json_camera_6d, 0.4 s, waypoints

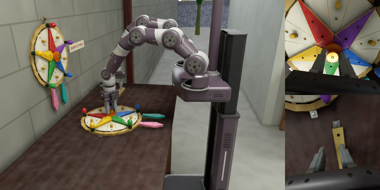R -170 -50 1599, 2 93 37, -98 -5 18, 39. L -180 88 1342, 2 92 38, 79 -25 57, 36. Base. Camera 642, -2 -93 -37
{"right": {"position": [-0.170, -0.050, 1.599], "rotation": [-0.190, 0.370, -0.909, -0.982, -0.055, 0.182], "gripper": 0.039}, "left": {"position": [-0.180, 0.088, 1.342], "rotation": [-0.616, -0.289, 0.732, 0.787, -0.247, 0.565], "gripper": 0.036}, "base": [0.000, 0.000, 0.000]}

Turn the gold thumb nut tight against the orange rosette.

{"right": {"position": [-0.170, -0.050, 1.599], "rotation": [-0.190, 0.371, -0.909, -0.982, -0.055, 0.182], "gripper": 0.039}, "left": {"position": [-0.181, 0.088, 1.343], "rotation": [-0.610, -0.290, 0.738, 0.793, -0.245, 0.559], "gripper": 0.019}, "base": [0.000, 0.000, 0.000]}
